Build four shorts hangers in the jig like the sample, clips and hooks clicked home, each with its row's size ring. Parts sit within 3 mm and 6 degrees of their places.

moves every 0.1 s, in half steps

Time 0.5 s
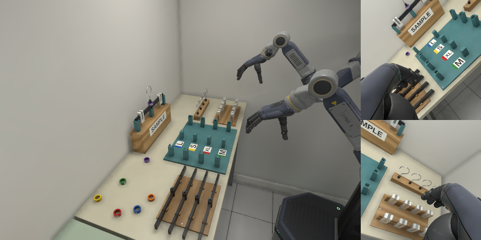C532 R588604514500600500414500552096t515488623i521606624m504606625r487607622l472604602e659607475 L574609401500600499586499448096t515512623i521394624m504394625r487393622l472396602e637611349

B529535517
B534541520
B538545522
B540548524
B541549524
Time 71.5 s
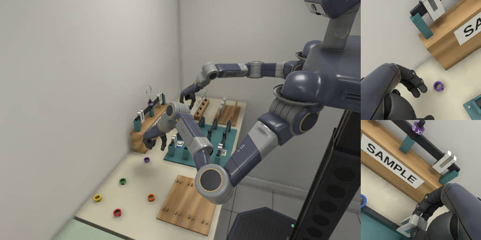C532 R508637505500600500406500535013t515534624i524561625m506561625r490542556l478542552e603596532 L471646428501600501594500465038t515480624i524427626m506427625r490460566l478461560e524614349

L455506410e532500446
L453506409499500502500e530498455
L453506409e528498461
L453506409e525498466
L453506409e521494471
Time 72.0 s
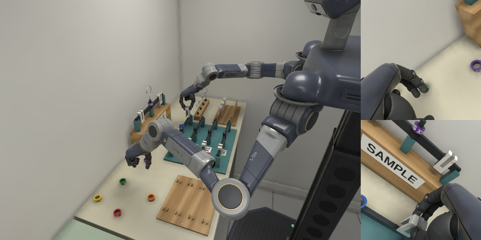C532 R508637505500600500406500535013t515534624i524561625m506561625r490542556l478542552e603597532 L457648403500600500594500465038t515480624i524427626m506427625r490460566l478461560e532613336

L453506409e516490474
L453506409e512490479
L453506409e507490485
L455510410e503490490
L457522415
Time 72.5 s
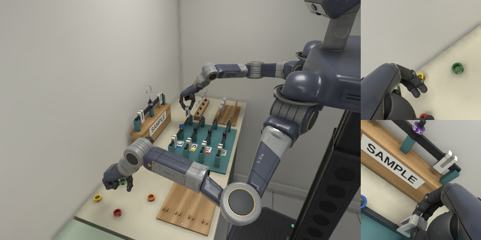C532 R508637505500600500406500535013t515534624i524561625m506561625r490542556l478542552e603597532 L444651378501600500594500465038t515480624i524427626m506427625r490460566l478461560e536611331

L460534426
L477548452
L491552480
L499534494
L503510500499500502500
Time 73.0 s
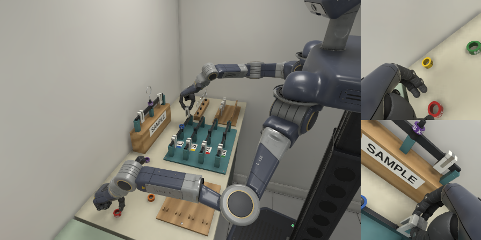C532 R508637505500600500406500535013t515534624i524561625m506561625r490542556l478542552e603597532 L439662369500600500594500465038t515480624i524427626m506427625r490460566l478461560e536614333

hold
hold
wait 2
R503500503t501518494i498489496m500490496r499501499l500500499 L503496505
hold
L505496504
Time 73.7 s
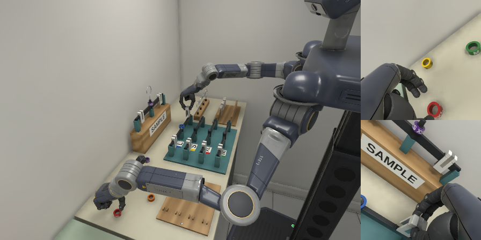C532 R508637505500600500406500535013t515533624i524561625m506561625r490543556l478542551e603597532 L439662369500600500594500465038t515480624i524427626m506427625r490460566l478461560e536614333

R504498501
hold
hold
R503508500502502501500
R506522499502504504500
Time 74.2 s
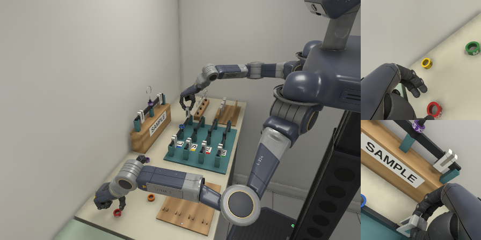C532 R508639505499600501407499536013t515533624i524561625m507561625r489543556l478542551e603597532 L439662370500600500594500465038t515480624i524427626m506427625r490460566l478461560e536614333

R506540499502504504500
R504554501
R503554500502500501500e504522493
R502544501
R503536503
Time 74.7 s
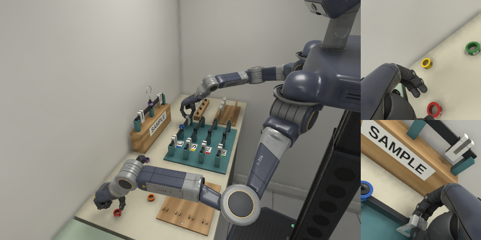C532 R508651505497600502407497537012t515533624i523560625m507561625r489543556l478542551e605604531 L439662370500600500594500465038t515480624i524427626m506427625r490460566l478461560e536614333

R504532501
R504530501
Rt502519493i499491497m499492496
R504512501
R504494501
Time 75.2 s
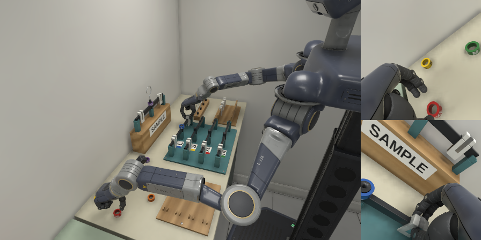C532 R508652505497600502407497537012t514533624i524560625m506561624r489543555l478542551e605605530 L439662370500600500594500465038t515480624i524427626m506427625r490460566l478461560e536614333

R504490501
R504490501
R506492499
hold
hold
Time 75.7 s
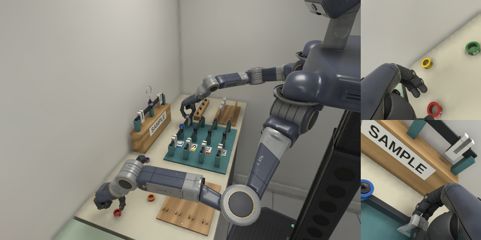C532 R508651505498600502407497537013t514533624i524560625m506561624r489543555l478542551e605605531 L439662370500600500594500465038t515480624i524427626m506427625r490460566l478461560e536614333

R503504500t502518494m500492497 L503518500
R503506500t501508498i499496499m500496499 L504536498t500496500i500506500m500504500
R503504500t500499500i500501500m500501500 L505540497m500505500e503512505
Rt500498500i500502500m500502500 L505532497t500496500i500506500m500505500e502508504
Rt500497500i500503500m500503500 L504518498t500496500i500507500m500505500
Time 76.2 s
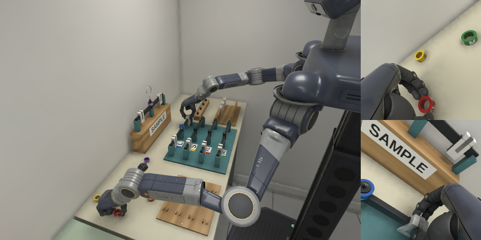C532 R508652505498600502407497537017t514531624i524562625m506563625r489543555l478542551e605605530 L440670369500600500593500465029t515476624i524433626m506432625r490460566l478461560e537617334

R504496501t500497500i500504500m500504500 Li500506500m500505500
R504476501498498499500t500494500i500506500m500506500r500499502l500499501e493482505 Lt500497500i500507499m500505500
R503456503497498497500m500504500r500498506l501498506e492470509 Lt500501500i500502499m500505500
R512454507497498497500t501496500r500499505l500499504 L503498500m500505500
R526462516m500501500r501497505l501499503 L503494500m500505500
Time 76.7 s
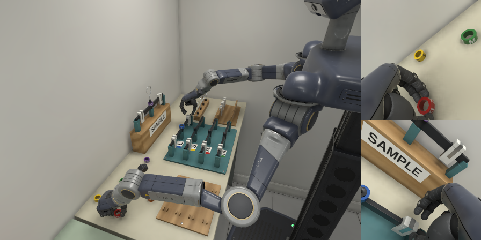C532 R510644506499600500406499535029t515525624i524569625m506568625r490541561l478540555e605601532 L439671369500600500593500465023t515476624i524438625m506439626r490460566l478461560e538617334

R544480531498498499500r501498504l501499503 L504470501t500495499i499502499m500501499
R562496544 L504438501t501488498i499505499m500502498r500500498l501499498
R577502554r500500502e582508524 L503412503t501483496i499507498m500504497r500500497e488464483
R586504559r500500502l500500502e593506523 L505400504t501487497i499506499l501499497e487456481
R589504561e599506515 L517408514t500491498m500504498r500500497e493464484
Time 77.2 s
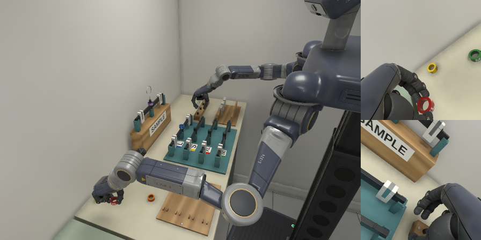C532 R529643520499600500406499535029t515524624i524569625m506569625r491539565l479539558e625602538 L440651370500600500594500465021t515473624i524438625m507438625r490460563l479460557e536611330

R589504561r500501501e601508506 L534426531r500500497l500500498e500476487
R589504561e599506499 L552456551t501490498m499505498l500500498e509494489
R589504561e597504492 L567484566t501488497i499507498r500500497l500500498e515510494
R589506561e595504486 L575496575t502487497m500506498l500499498e517518498
R585510560e588504479 L577498577t502486497m500506498r500499497l500499498e510518503
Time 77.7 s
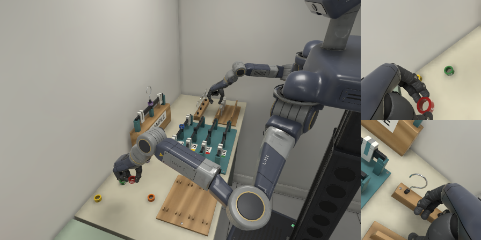C532 R553645536499600500406500535029t515524624i524569625m506569625r491540566l479539559e653604537 L456643386500600500594500465020t515474624i524438625m506438625r490460559l478459554e539610327

R565524547e566510477 L578500575i498508498l500499498e506518508
R543534530 L577500577r500499498l500499498e500518513
R521526512 L578500578i498508497r500499498l500499498e493516518
R507508504 L577500577e488514521
L577500577e482514524
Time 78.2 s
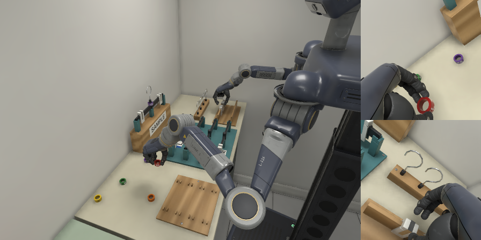C532 R561650542500600500406500535029t515524624i524569625m506569625r491540566l479539559e664606532 L477643407500600500594500465020t515474624i524438625m506439625r490458556l478458551e539615331

L578500575r500498499e475514534
L578500575e471514541
L577500577e466512550
L577500577e461510559
L578500575e459510568
